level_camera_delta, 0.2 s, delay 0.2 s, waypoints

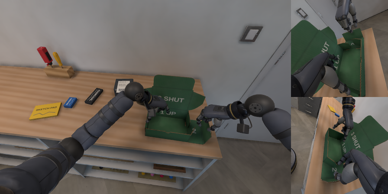R 266 509 323, -2 100 -2, -80 0 59, 14, tips 15 27 124, 16 67 125, 6 44 73, -10 40 65, -21 39 59. L 62 520 389, 2 100 -1, -89 1 -45, 71, tips 15 12 123, 15 -105 124, 7 -44 74, -10 -40 65, -22 -39 59. Base. Camera 621, 0 71 71, 100 0 0

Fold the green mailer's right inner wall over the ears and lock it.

R502505498502500498503t500498501i499502501m500499500r500500501l500500501 L513556497500482502501t500501500i500499500m500500501r500500500l500500500 B500500500
